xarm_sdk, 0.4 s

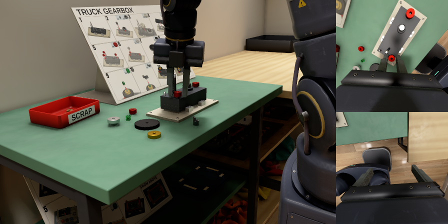R 266 -276 217, 0 0 -100, 0 -100 0, 110. L 446 84 66, 16 -13 -98, -88 -47 -8, 23. Camera -22 703 263, 60 -74 -31, -78 -62 -3
right.set_servo_cartesian([266.3, -276.4, 217.4, -180.0, 0.1, 0.0])
right.set_gripper_position(850)
left.set_servo_cartesian([445.9, 83.7, 66.0, -175.4, -10.8, -62.7])
left.set_gripper_position(177)

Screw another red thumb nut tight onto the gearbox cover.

right.set_servo_cartesian([266.1, -276.2, 217.6, -180.0, 0.1, 0.0])
left.set_servo_cartesian([446.7, 84.3, 66.4, -174.7, -10.8, -67.0])
left.set_gripper_position(107)
